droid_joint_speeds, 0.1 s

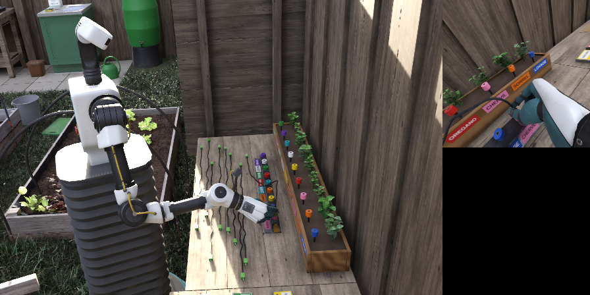R joints -4 25 94 -21 -36 121, 520 -423 81, 82 23 -53, 28 -96 0, 0, tips 18 38 125, 17 54 126, 7 45 63, -11 42 56, -22 42 51. Torso joints 419. Base. Camera -80 -1641 1066, 28 84 -47, 94 -35 -6

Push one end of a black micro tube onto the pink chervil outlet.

[0.00, 0.00, 0.03, 0.01, -0.03, -0.02, 1.00, -0.006, -0.016, 0.019, -0.006, 0.021, 0.018, 0.000, 0.000, 0.000, 0.000, 0.000, 0.000, 0.000, 0.000, 0.000, 0.001, 0.000, 0.000, 0.00]
